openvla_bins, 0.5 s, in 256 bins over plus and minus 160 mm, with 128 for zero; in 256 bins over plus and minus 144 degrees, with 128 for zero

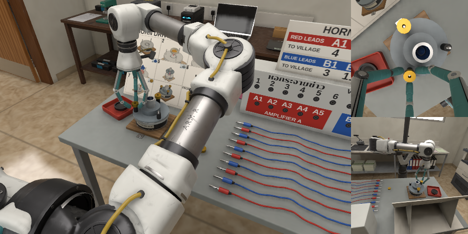R -148 -49 828, 0 79 61, -3 61 -79, 28, tips 0 -20 200, 18 10 200, -18 11 200. Base. Camera 1385, 0 -79 -61

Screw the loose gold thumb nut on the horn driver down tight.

128 128 128 128 129 129 7 128 140 124 114 120 122 142 120 122 128 128 128
